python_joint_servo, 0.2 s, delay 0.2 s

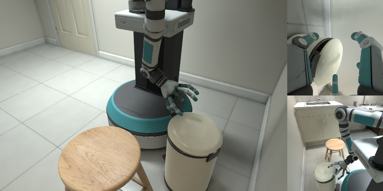R joints -41 78 129 136 74 -147, 200 341 442, -6 83 -56, 80 38 47, 139, tips 0 -78 146, 74 -24 147, 46 63 146, -46 63 147, -75 -26 146. Torso joints 457. Camera 935 585 1002, -69 -46 -56, -55 83 -2
arm.servo_j([-0.713, 1.355, 2.260, 2.381, 1.296, -2.566])
arm.gripper.move(0.139)
arm.move_thumb(0.000, -0.078, 0.146)
arm.move_index(0.074, -0.024, 0.147)
arm.move_middle(0.046, 0.063, 0.146)
arm.move_ring(-0.046, 0.063, 0.147)
arm.move_little(-0.075, -0.026, 0.146)
torso.move(0.457)

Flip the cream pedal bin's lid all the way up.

arm.servo_j([-0.743, 1.070, 2.411, 2.380, 1.238, -2.407])
arm.gripper.move(0.114)
arm.move_thumb(0.000, -0.065, 0.148)
arm.move_index(0.057, -0.018, 0.149)
arm.move_middle(0.034, 0.048, 0.148)
arm.move_ring(-0.035, 0.048, 0.149)
arm.move_little(-0.058, -0.019, 0.149)
